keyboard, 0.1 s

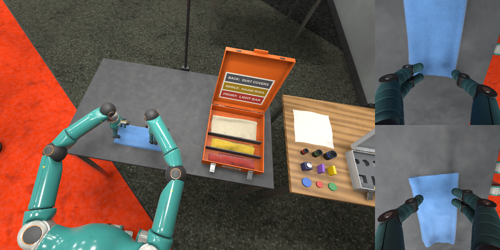R -135 1045 465, 0 100 -1, -17 -1 -98, 56, tips 0 -37 145, 12 36 147, -12 36 146. L -347 1048 496, 0 100 -1, -17 -1 -99, 55, tips 0 37 145, 12 -36 147, -12 -36 147. Base. Camera 1124, 4 89 46, 100 -5 0

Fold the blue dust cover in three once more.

-
